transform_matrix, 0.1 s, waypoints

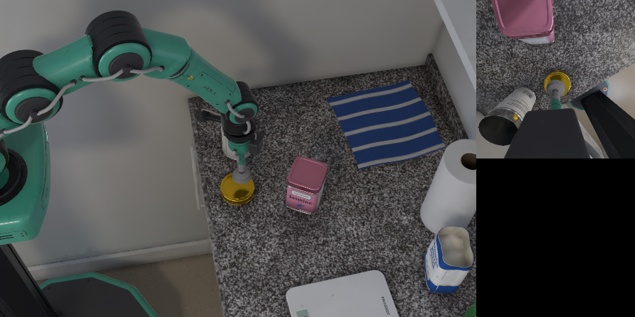R 541 98 976, 2 0 -100, -52 -86 -1, 40. Camera 410 -731 2327, 8 54 -84, 99 -17 -1
matrix: 0.856 -0.516 0.018 0.541 -0.516 -0.857 -0.003 0.098 0.017 -0.007 -1.000 0.976; gripper: 0.040

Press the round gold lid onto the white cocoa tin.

matrix: 0.856 -0.517 0.002 0.533 -0.517 -0.856 -0.002 0.100 0.002 0.001 -1.000 0.961
